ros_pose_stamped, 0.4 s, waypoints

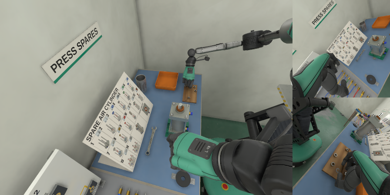R 432 -313 20, -1 1 -100, -4 100 1, 14, tips 18 26 107, 17 67 108, 6 44 74, -10 40 66, -22 39 59. L 439 322 362, 1 0 -100, -91 42 -1, 32, tips 16 -15 108, 16 -79 108, 6 -43 74, -10 -40 66, -21 -39 59. Base. Camera 475 452 729, 25 -63 -74, -96 -26 -10
right_pose: {position: {x: 0.4323, y: -0.3129, z: 0.0201}, orientation: {x: 0.019, y: -1.000, z: -0.003, w: 0.003}}
right_gripper: {position: 0.0142}
right_thumb: {thumb_x: 0.0177, thumb_y: 0.0264, thumb_z: 0.1065}
right_index: {index_x: 0.0174, index_y: 0.0675, index_z: 0.1082}
right_middle: {middle_x: 0.0058, middle_y: 0.0438, middle_z: 0.0739}
right_ring: {ring_x: -0.0101, ring_y: 0.0401, ring_z: 0.0657}
right_little: {little_x: -0.0217, little_y: 0.0390, little_z: 0.0593}
left_pose: {position: {x: 0.4389, y: 0.3221, z: 0.3622}, orientation: {x: -0.540, y: 0.841, z: -0.001, w: 0.005}}
left_gripper: {position: 0.0316}
left_thumb: {thumb_x: 0.0159, thumb_y: -0.0145, thumb_z: 0.1076}
left_index: {index_x: 0.0158, index_y: -0.0788, index_z: 0.1077}
left_middle: {middle_x: 0.0063, middle_y: -0.0435, middle_z: 0.0741}
left_ring: {ring_x: -0.0095, ring_y: -0.0399, ring_z: 0.0661}
left_little: {little_x: -0.0214, little_y: -0.0391, little_z: 0.0595}
base: {forward: 0.0000, left: 0.0000, turn_left: 0.000}

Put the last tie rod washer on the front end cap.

right_pose: {position: {x: 0.4323, y: -0.3129, z: 0.0001}, orientation: {x: 0.018, y: -1.000, z: -0.006, w: 0.001}}
right_gripper: {position: 0.0141}
right_thumb: {thumb_x: 0.0177, thumb_y: 0.0262, thumb_z: 0.1065}
right_index: {index_x: 0.0173, index_y: 0.0675, index_z: 0.1082}
right_middle: {middle_x: 0.0063, middle_y: 0.0435, middle_z: 0.0735}
right_ring: {ring_x: -0.0102, ring_y: 0.0403, ring_z: 0.0653}
right_little: {little_x: -0.0215, little_y: 0.0390, little_z: 0.0593}
left_pose: {position: {x: 0.4399, y: 0.3220, z: 0.3614}, orientation: {x: -0.545, y: 0.838, z: -0.003, w: 0.002}}
left_index: {index_x: 0.0155, index_y: -0.0789, index_z: 0.1077}
left_middle: {middle_x: 0.0063, middle_y: -0.0435, middle_z: 0.0742}
left_ring: {ring_x: -0.0096, ring_y: -0.0398, ring_z: 0.0661}
left_little: {little_x: -0.0212, little_y: -0.0391, little_z: 0.0595}
base: {forward: 0.0000, left: -0.0001, turn_left: 0.000}
